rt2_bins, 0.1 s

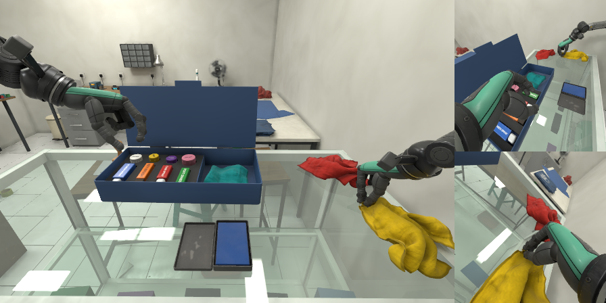R 540 -353 16, -1 0 -100, 98 18 -1, 0, tips 14 36 125, 23 49 125, 7 49 126, -10 40 60, -21 40 54. L 523 206 190, -27 -44 -86, -69 71 -14, 28, tips 15 -25 124, 24 -68 125, 6 -68 125, -10 -40 66, -22 -40 59. Base. Head 0 23. Camera 128 0 368, 89 0 -46, 0 -100 0

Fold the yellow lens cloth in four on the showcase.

0 127 128 130 130 128 128 255 128 128 128 128 128 128 128 128 128 128 129 127 128 128 128 128 128 128 128 128 128 180 128 128 128 128 128 128 128 128 128 128 128 128 128 128 128 128 128 128 128 128
